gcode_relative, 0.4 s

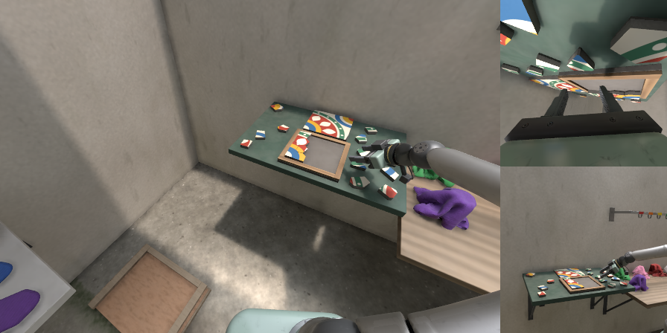R 612 -221 69, 71 36 -60, -59 77 -24, 61. Camera 14 154 564, 72 4 -70, 5 -100 0

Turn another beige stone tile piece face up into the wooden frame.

G91 G1 X-28.1 Y7.5 Z6.6 A-31.2 B15.9 C6.9 S60.5
